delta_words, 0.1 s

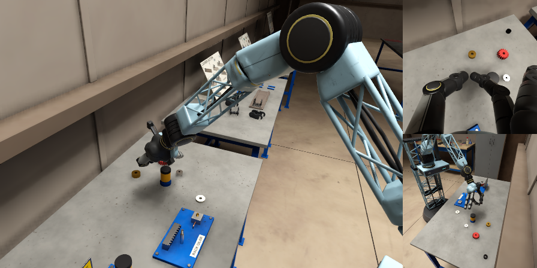R -155 613 872, -42 77 48, 74 -1 67, 2, tips 0 -15 175, 30 122 159, 0 10 178, -30 125 157. Base. Camera 773, 3 49 87, 100 -6 0

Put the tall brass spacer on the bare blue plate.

R left 15 down 13 away 21 tipnear 1 tipright 1 open 22t500489500i500503497m500514500r500500500 B500500500
